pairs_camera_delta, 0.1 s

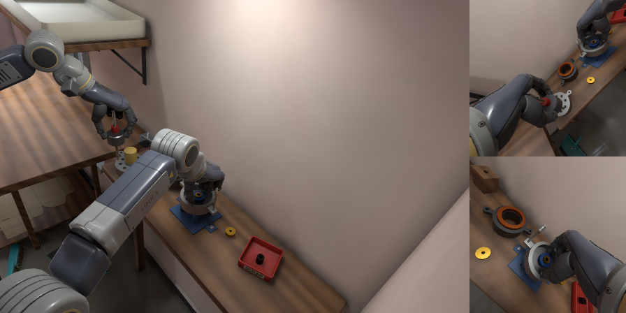R -93 96 725, -15 80 59, 51 -45 74, 22, tips 14 21 124, 15 72 125, 7 44 68, -10 41 60, -22 41 54. L -310 -61 743, -15 80 58, -86 18 -48, 36, tips 15 -20 124, 23 -72 125, 6 -72 125, -10 -42 56, -22 -42 51. Base. Camera 587, 16 -80 -59

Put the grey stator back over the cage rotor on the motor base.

R: position x=+2 y=-11 z=-8 grip=+1 thumb thumb_x=+0 thumb_y=-1 thumb_z=+0 index index_x=+0 index_y=+1 index_z=+0 middle middle_x=+0 middle_y=+0 middle_z=+5 ring ring_x=+0 ring_y=+0 ring_z=+3 little little_x=+0 little_y=-1 little_z=+2 | L: position x=+0 y=-1 z=-1 grip=-15 thumb thumb_x=+3 thumb_y=-28 thumb_z=-8 index index_x=-2 index_y=+14 index_z=-3 middle middle_x=+1 middle_y=+15 middle_z=-6 ring ring_x=+0 ring_y=+0 ring_z=+0 little little_x=+0 little_y=+0 little_z=+0 | base forward=+0 left=+0 turn_left=+0.0
